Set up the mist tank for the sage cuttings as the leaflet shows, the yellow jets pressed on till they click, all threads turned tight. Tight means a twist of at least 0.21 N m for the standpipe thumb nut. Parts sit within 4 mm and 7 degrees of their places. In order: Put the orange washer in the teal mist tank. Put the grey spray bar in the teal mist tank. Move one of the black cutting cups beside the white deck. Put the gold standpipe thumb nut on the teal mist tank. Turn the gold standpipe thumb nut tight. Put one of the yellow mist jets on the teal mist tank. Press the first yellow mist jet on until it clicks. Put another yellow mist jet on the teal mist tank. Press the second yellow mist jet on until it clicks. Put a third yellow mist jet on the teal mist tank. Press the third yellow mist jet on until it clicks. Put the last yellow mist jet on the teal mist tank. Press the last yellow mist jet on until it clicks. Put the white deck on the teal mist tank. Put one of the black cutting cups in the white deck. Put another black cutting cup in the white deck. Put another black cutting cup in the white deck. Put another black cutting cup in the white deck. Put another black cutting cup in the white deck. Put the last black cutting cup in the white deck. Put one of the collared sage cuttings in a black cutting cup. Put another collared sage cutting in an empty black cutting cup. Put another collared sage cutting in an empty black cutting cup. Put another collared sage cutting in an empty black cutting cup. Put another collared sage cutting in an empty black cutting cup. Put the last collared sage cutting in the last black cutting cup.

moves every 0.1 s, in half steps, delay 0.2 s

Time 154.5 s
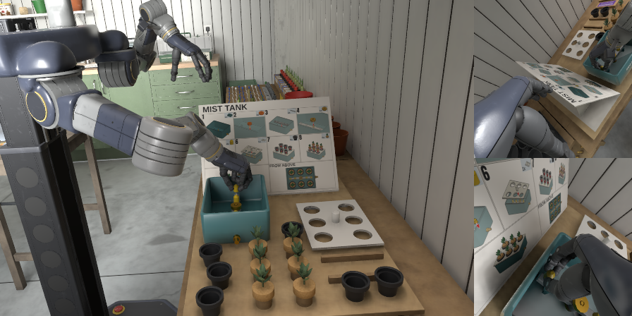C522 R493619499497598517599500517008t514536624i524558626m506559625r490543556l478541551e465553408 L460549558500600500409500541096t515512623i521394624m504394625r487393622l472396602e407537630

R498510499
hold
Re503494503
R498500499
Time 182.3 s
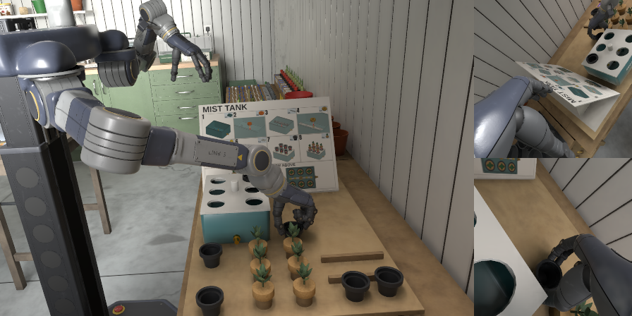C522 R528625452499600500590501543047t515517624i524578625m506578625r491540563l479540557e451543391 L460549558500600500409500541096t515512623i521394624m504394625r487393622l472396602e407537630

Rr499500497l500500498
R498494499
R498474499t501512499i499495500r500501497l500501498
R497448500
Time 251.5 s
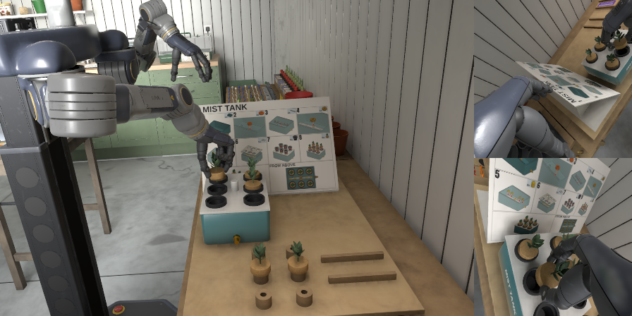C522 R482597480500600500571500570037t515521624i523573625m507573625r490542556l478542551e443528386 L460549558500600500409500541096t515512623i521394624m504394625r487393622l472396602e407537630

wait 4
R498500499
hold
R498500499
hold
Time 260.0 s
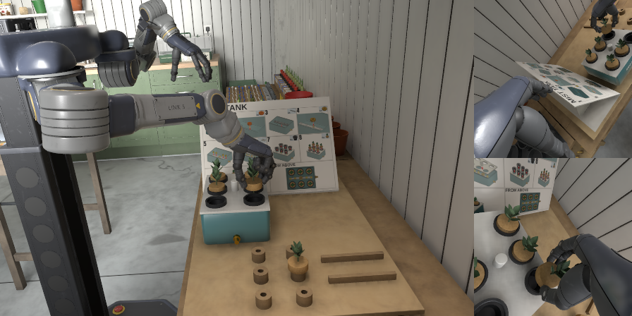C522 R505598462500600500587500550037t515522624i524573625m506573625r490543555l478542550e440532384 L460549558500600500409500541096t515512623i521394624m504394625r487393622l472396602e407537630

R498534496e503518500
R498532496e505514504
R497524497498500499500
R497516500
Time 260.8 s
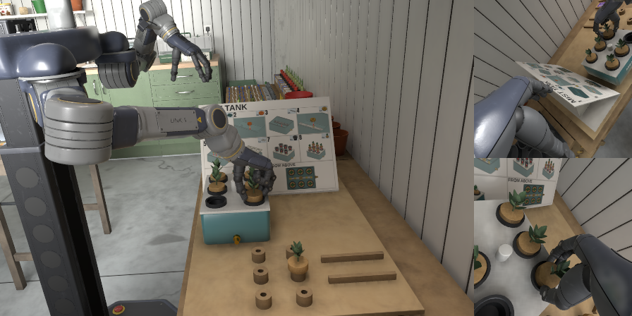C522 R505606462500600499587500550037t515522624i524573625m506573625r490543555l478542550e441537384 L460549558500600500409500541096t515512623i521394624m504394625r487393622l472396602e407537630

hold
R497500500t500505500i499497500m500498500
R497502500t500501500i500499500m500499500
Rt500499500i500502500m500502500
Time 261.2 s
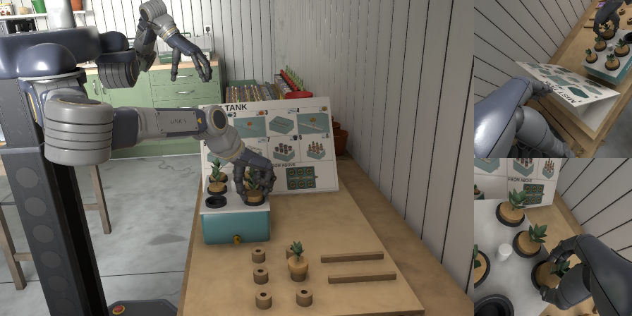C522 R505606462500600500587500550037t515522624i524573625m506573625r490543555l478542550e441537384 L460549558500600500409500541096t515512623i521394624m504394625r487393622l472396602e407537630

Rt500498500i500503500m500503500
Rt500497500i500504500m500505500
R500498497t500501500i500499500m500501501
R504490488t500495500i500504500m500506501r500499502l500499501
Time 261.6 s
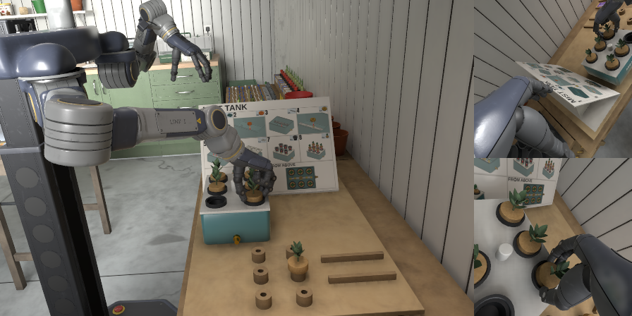C522 R505606462500600500587500550041t515519624i524576625m506574624r490543555l478542550e441537384 L460549558500600500409500541096t515512623i521394624m504394625r487393622l472396602e407537630

R513482472m500506501r500498506l500499503
R526488442t500495500r500499504l501498506
R539498413i500502500m500501500r500497504l501499504
R543504401r500499505e468510485 Le500500500
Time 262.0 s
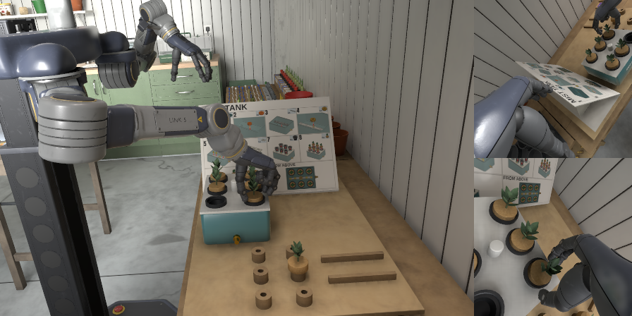C522 R508604457500600499587500550051t515515624i524579625m506581625r490541559l478541553e439536383 L461549558500600500409500541096t515512623i521394624m504394625r487393622l472396602e407537630

R546506401l500500502e476520488
R546506401r500501503e483528492
R545508403r500500502l500500502e488532496
R540520412l500500502e497536500
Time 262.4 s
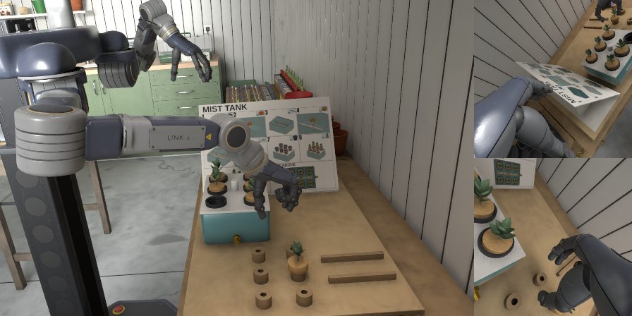C522 R518605436500600500587500550053t515513624i524581625m506581625r490540564l478540557e432538380 L460548558500600500409500541096t515512623i521394624m504394625r487393622l472396602e407537630

R533530427
R518532458
R506522487
R498510499
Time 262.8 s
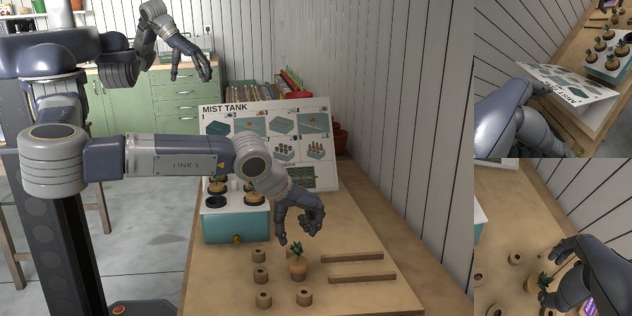C522 R526610418500600500587500550053t515513624i524581625m506581625r490540566l478540559e432546380 L460549558500600500409500541096t515512623i521394624m504394625r487393622l472396602e407537630

hold
hold
hold
R499516502
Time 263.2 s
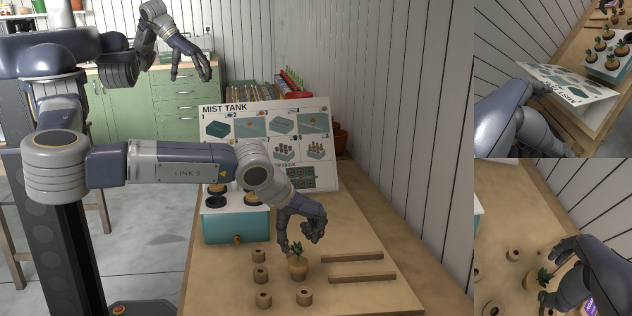C522 R527613417500600500587500550053t515513624i524581625m506581625r490540566l478540559e432548380 L460549558500600500409500541096t515512623i521394624m504394625r487393622l472396602e407537630

R497536500
R497548500501502498500e503526505
R497550500t500504500i500496500m500496500l501499501e505526507
R499536502500500500500t500512500i500488500m500488500
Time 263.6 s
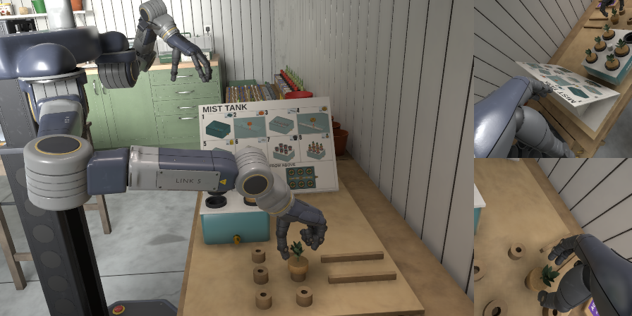C522 R526617417500600500587500550053t515513624i524581625m506581625r490540566l478540559e432551381 L460549558500600500409500541096t515512623i521394624m504394625r487393622l472396602e407537630

R499520502t500504500i500495500m500494500
Rt501505500i500498500r500500499l500500499
R497502500t501509499i499498500m500498499r500500497l500500497
Rt501511498i499495499m500496498l501500497
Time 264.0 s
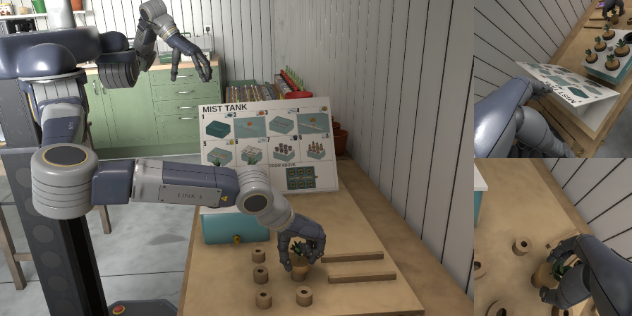C522 R527625418500600500587500549040t514519624i524574625m506573626r490540566l479539560e432555382 L460549558500600500409500541096t515512623i521394624m504394625r487393622l472396602e407537630

Rr500500497l501501497
Rt500510498i500492499m500494499r500500497l501501497
Rr500500497
R497494500i499493499r500500497l500500498
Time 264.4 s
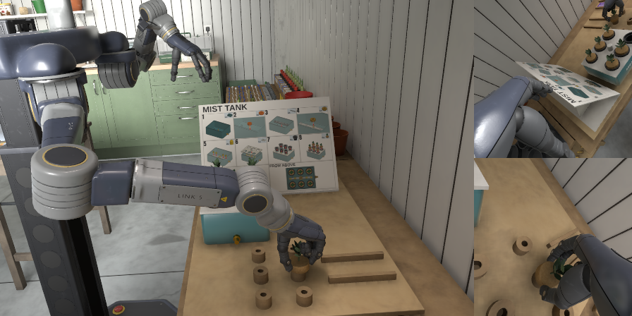C522 R526625417500600500587500549037t515522624i524574625m506573625r490540562l479539556e432555382 L460549558500600500409500541096t515512623i521394624m504394625r487393622l472396602e407537630

R497476500t501511498r500500497l500500498
R496454502
R490428510r500501498l500501498e493456489
R479412519e487444487
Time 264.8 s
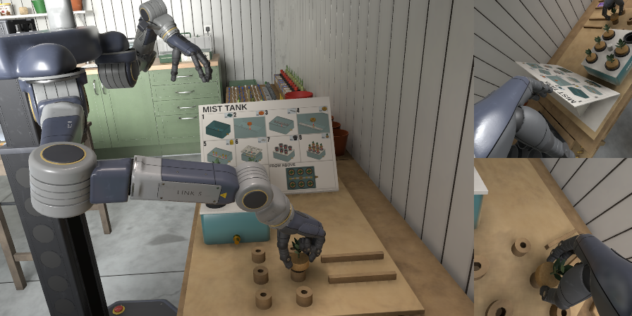C522 R526622418500600500587500549037t515521624i524573625m506573625r490540559l479540553e432554382 L460549558500600500409500541096t515512623i521394624m504394625r487393622l472396602e407537630

R460422537500496500500e482446488
R443440555500492500500r499501499l500501499e478456490
R435456565500492500500e475464490
R432466569502492501500e475464493
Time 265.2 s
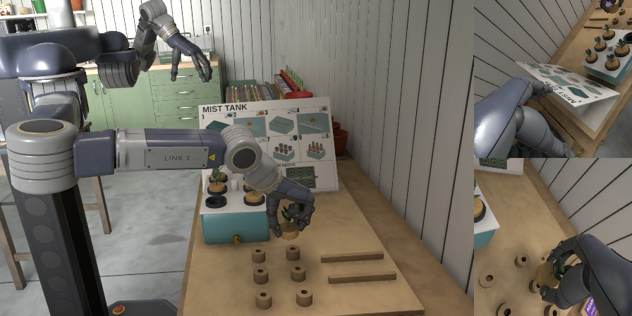C522 R520605424500600500586500551037t515521624i524573625m506573625r490541557l479541552e429544379 L460549558500600500409500541096t515512623i521394624m504394625r487393622l472396602e407537630

R429472569502492501500r500502499e481466495
R428472570502492501500e486470499
R430472572500492500500e490466500
R428474570500492500500e495468503
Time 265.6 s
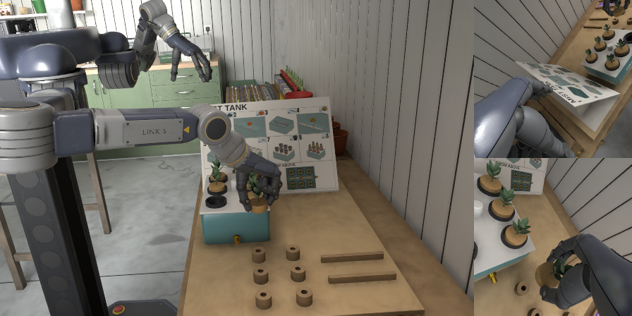C522 R505597439500600500583500556037t515521624i524573625m506573625r490542556l478542551e423535377 L461548558500600500409500541096t515512623i521394624m504394625r487393622l472396602e407537630

R431470570500492500500e501464506
R432478569502492501500e505474504
R440506559502492501500e513494503
R454532545e522510502
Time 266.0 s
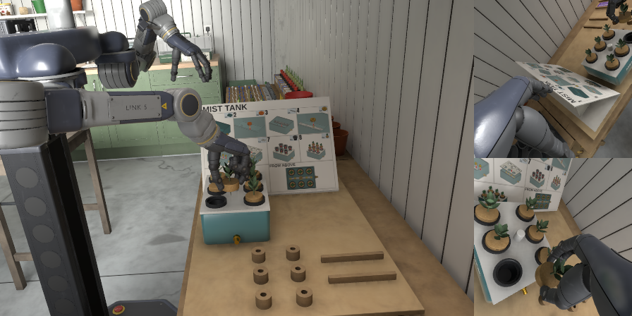C522 R490592454500600500579500561037t515521624i524573625m506573625r490543556l478542551e421527377 L460549558500600500409500541096t515512623i521394624m504394625r487393622l472396602e407537630

R474534526502498501500e519516502
R491522508500498500500
R497510500
hold
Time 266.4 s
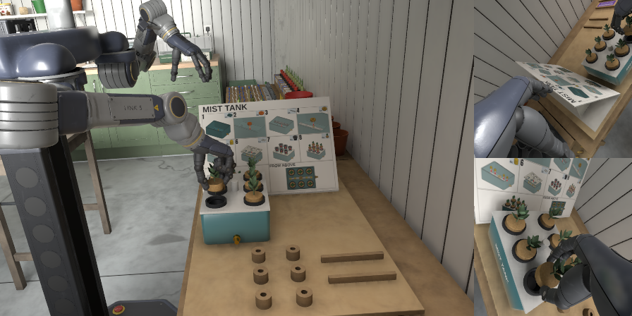C522 R482597463500600500577500564037t515521624i524573625m506573625r490543556l478542551e425528378 L460549558500600500409500541096t515512623i521394624m504394625r487393622l472396602e407537630

hold
hold
R498516496
R498532493
R498532496
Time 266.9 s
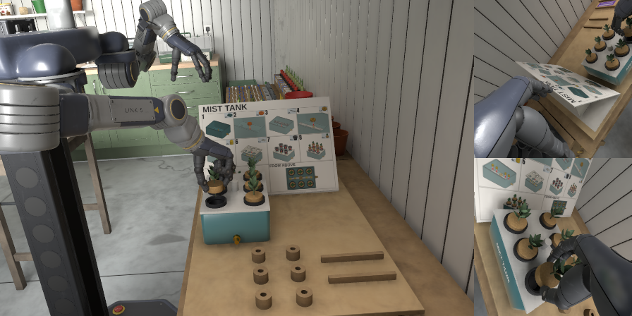C522 R482598463500600500577500564037t515521624i524573625m506573625r490543556l478542551e425529378 L460549558500600500409500541096t515512623i521394624m504394625r487393622l472396602e407537630

R498522499
R498514499
R498510499
hold
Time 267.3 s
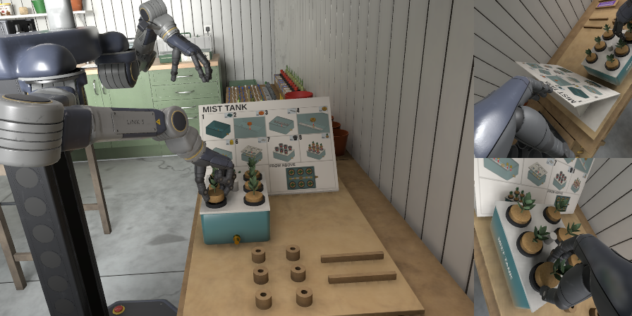C522 R482604462500600500577500564037t515521624i524573625m506573625r490543556l478542551e425534378 L460549558500600500409500541096t515512623i521394624m504394625r487393622l472396602e407537630

hold
hold
R498500499t500505499i500497499m500497499
R497502500t500499500i500499500m500499500
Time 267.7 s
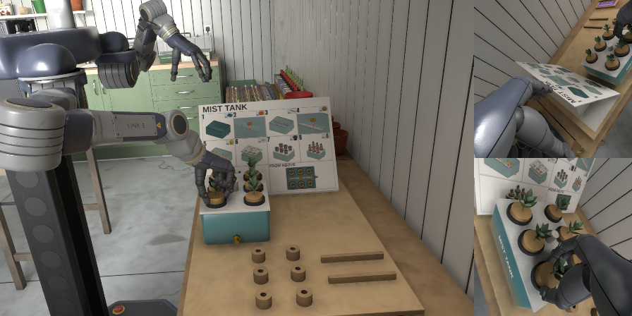C522 R482606462500600500577500564037t515521624i524573625m506573625r490543556l478542551e425535378 L460549558500600500409500541096t515512623i521394624m504394625r487393622l472396602e407537630

Rt500499500i500502500m500502500
Rt500498500i500503500m500503500
Rt500497500i500504500m500505500
R500498500t500495500i500505500m500507500r500499502l500499501
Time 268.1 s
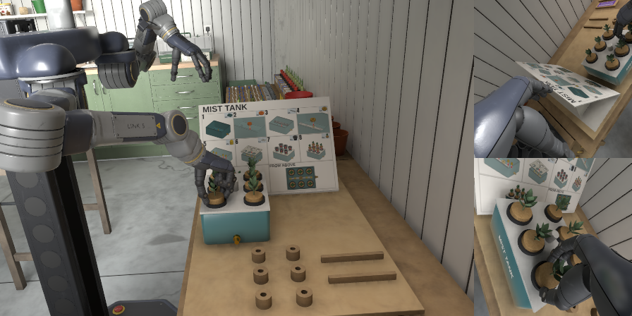C522 R482606462500600500577500564040t514519624i524574625m506573625r490543556l478542551e425535378 L460549558500600500409500541096t515512623i521394624m504394625r487393622l472396602e407537630

R500480500i500503500m500507501r500497503l501497503
R498456496t501497500i500503500r500498506l501498505
R493432484t501490500i500510500m500510500r500499504e467440497
R488420470500502500500t500485500i500515500m500514500l500500502e446436497
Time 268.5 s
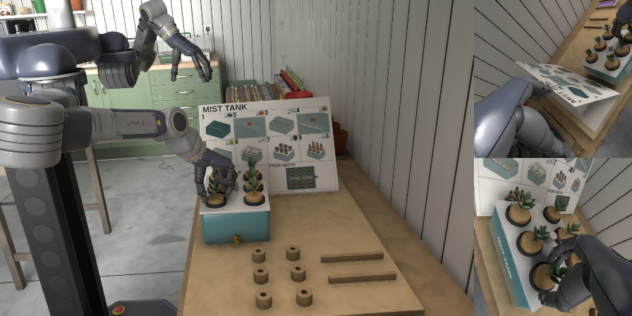C522 R482603462500600500577500564050t514515624i524579625m506580625r490541558l479539553e425534378 L461549558500600500409500541096t515512623i521394624m504394625r487393622l472396602e407537630

R484432456502514501500t500487500m500511500r500500502l500500502e428462494
R482454442502528501500e416500489
R479470424500534500500r500500502e403510494
R475480413500536500500r500500502l500500502e392500503
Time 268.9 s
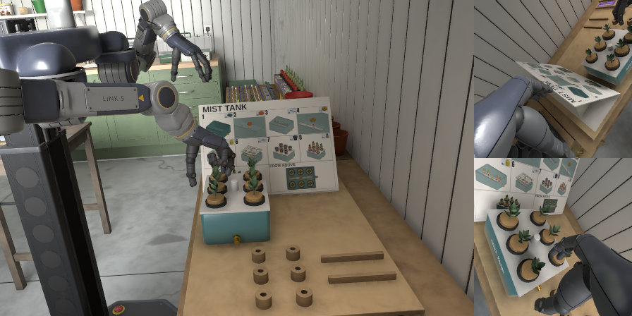C522 R479588454500600500582500558078t515501624i524593625m506594626r490540563l478539557e414523377 L460549558500600500409500541096t515512623i521394624m504394625r487393622l472396602e407537630

R473486409500534500500r500500502e390498512
R475488413500532500500r500500502e403500519
R482492439499524502500l501500501
R489498466499514502500
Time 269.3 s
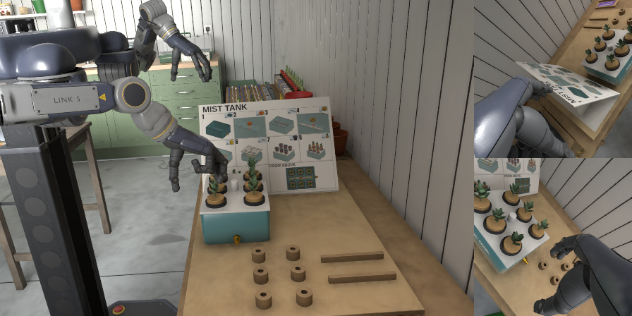C522 R474584435500600501594499534080t515499624i524594625m506594626r490540565l478539559e391524377 L460548558500600500409500541096t515512623i521394624m504394625r487393622l472396602e407537630

R495500478500508500500
R493500479500508500500
R492498481500508500500e485520503
R494498482498506499500e493594492
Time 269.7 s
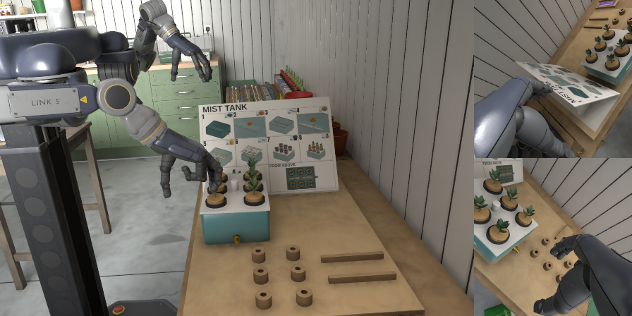C522 R472583428500600501597500525080t515499624i524594625m506594626r490540566l479539559e380525380 L460549558500600500409500541096t515512623i521394624m504394625r487393622l472396602e407537630

R493498479498508499500e503664493
R493506479500508500500e509644505
R494512488e505578509
R497510497e503528505
